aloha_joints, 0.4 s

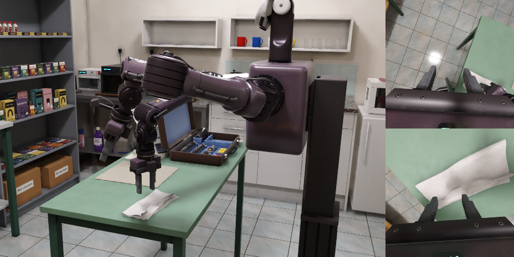R joints 88 -4 -110 62 -71 7 3, 513 52 87, 0 0 -100, -42 -91 0, 50. L joints 117 56 -111 111 -76 -6 -18, 536 268 280, 39 6 -92, 31 -95 7, 56. Torso joints 799. Base. Camera -143 1285 650, 35 -91 -23, -93 -36 2
[2.050, 0.985, -1.938, 1.942, -1.324, -0.105, -0.309, 0.51, 1.534, -0.070, -1.925, 1.091, -1.233, 0.119, 0.054, 0.45, 0.799, 0.000, 0.000, 0.000]

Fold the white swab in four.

[2.030, 0.812, -2.049, 1.850, -1.282, 0.033, -0.001, 0.45, 1.500, 0.060, -1.872, 1.219, -1.254, 0.037, 0.314, 0.45, 0.800, 0.000, 0.000, 0.000]
